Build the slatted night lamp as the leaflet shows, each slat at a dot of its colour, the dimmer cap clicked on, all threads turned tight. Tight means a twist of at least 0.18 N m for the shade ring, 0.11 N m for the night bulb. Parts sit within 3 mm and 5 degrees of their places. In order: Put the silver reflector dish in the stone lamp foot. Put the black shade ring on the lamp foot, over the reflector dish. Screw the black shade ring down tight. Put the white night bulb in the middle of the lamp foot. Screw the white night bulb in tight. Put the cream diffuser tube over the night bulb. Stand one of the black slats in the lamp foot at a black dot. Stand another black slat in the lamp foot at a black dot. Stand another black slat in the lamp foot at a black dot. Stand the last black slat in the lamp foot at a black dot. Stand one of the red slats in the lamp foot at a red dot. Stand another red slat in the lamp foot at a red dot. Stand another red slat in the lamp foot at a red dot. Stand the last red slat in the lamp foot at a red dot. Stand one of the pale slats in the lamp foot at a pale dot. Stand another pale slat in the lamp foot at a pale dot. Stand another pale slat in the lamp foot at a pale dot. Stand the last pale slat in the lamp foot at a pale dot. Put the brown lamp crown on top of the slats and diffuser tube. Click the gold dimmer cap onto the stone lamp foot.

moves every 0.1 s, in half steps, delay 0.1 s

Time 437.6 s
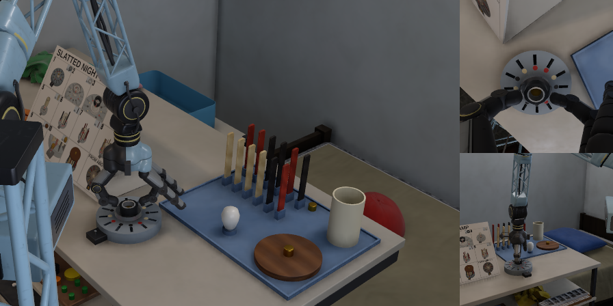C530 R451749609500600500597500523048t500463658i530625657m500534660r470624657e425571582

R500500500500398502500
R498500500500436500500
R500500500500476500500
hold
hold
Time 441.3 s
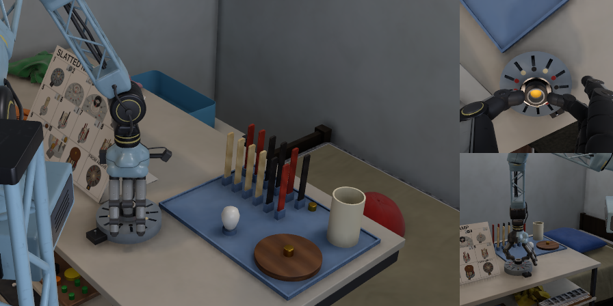C530 R451750609500600500500500400038t500468658i530595677m500529660r470598675e398580586

R498502500498586500500e445530502
R498502500498586498500e415556503
R498502502500576498500e405566500
R498500502500544498500e440542498
R502500500
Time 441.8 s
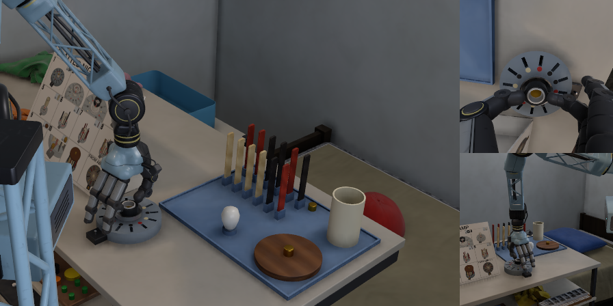C530 R450750609500600499430500428037t500468658i530595677m500528660r470598675e381591587

hold
hold
R500500500500500500500
hold
hold
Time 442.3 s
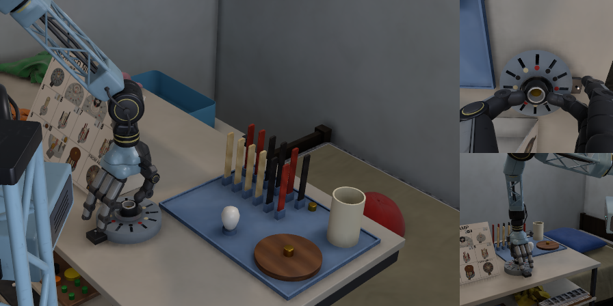C530 R450750609500600499426500433037t500468658i530595677m500529660r470598675e378593586

hold
Rt500503499m500494498
Rt500501499m500498499
Rt500499500m500501500
hold
Rt500498500m500502500
hold
Rt500496500i500512493m500504500r500511494
Rt500496500i500517491m500504500r500516490
Ri500523486m500504500r500516490
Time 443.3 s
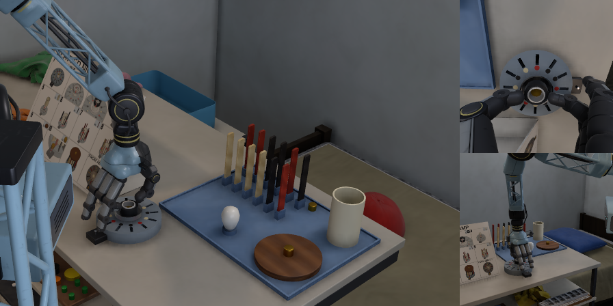C530 R450750609500600499426500433043t500466658i530599674m500532660r470603673e378593586

Ri500518488r500513491
R500500500500494500500i500512491r500512490
R500498498500470500500i500507494r500509492e536470500
R502496498502444500500i500504496
R504494498502430500500i500503497
